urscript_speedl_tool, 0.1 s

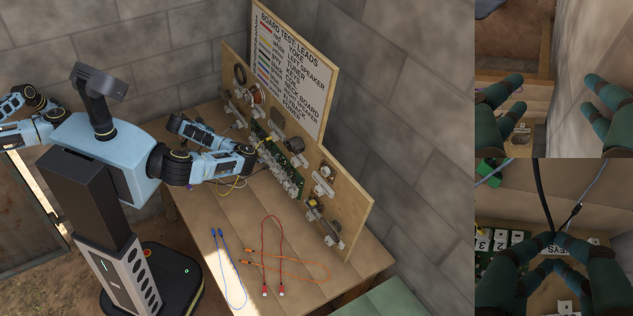R -123 1174 1183, 51 71 48, -69 0 73, 0, tips 19 -6 132, 19 6 132, -19 4 133, -19 -6 132. L -723 1121 1210, 38 88 28, -58 -1 81, 65, tips 19 40 131, 19 -41 131, -19 -41 131, -19 41 131. Base. Camera 1318, 0 75 66, 100 0 0

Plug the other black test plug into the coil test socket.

speedl(in_tool([0.104, -0.023, 0.013, 0.11, 0.02, 0.15]), a=5) # right
rq_move(254) # right
set_thumb([0.000, 0.000, 0.000]) # right
set_index([0.000, 0.000, 0.000]) # right
set_middle([0.000, 0.000, 0.000]) # right
set_ring([0.000, 0.000, 0.000]) # right
speedl(in_tool([0.000, 0.000, 0.000, 0.00, 0.00, 0.00]), a=5) # left
rq_move(106) # left
set_thumb([0.000, 0.000, 0.000]) # left
set_index([0.000, 0.000, 0.000]) # left
set_middle([0.000, 0.000, 0.000]) # left
set_ring([0.000, 0.000, 0.000]) # left
set_base([0.000, 0.000, 0.00])
